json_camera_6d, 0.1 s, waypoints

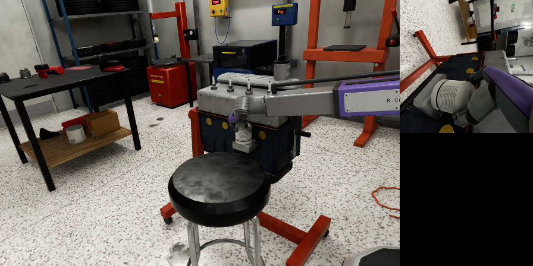R 201 -23 1265, 55 49 68, -66 -25 71, 68, tips 15 6 123, 25 88 123, 7 89 123, -8 28 66, -17 31 57. Camera 1300, -9 -91 -40
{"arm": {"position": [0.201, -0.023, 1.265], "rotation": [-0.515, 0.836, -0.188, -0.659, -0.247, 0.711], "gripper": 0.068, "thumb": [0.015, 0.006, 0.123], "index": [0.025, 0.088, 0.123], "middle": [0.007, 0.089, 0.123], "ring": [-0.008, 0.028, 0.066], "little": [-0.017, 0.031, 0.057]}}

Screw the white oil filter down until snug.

{"arm": {"position": [0.201, -0.023, 1.265], "rotation": [-0.620, 0.784, -0.032, -0.447, -0.320, 0.835], "gripper": 0.053, "thumb": [0.020, 0.040, 0.116], "index": [0.022, 0.062, 0.121], "middle": [0.006, 0.072, 0.121], "ring": [-0.008, 0.028, 0.063], "little": [-0.016, 0.030, 0.058]}}
